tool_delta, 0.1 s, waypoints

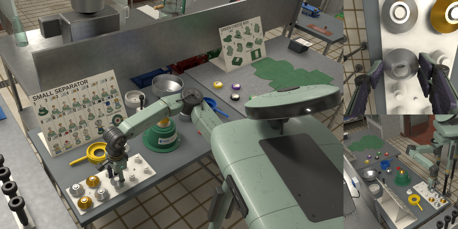R -150 1070 810, 0 100 0, -61 0 79, 56. Base. Camera 1130, 5 65 76, 100 -8 0

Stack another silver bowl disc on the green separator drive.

R444522433501500501497 B499500500
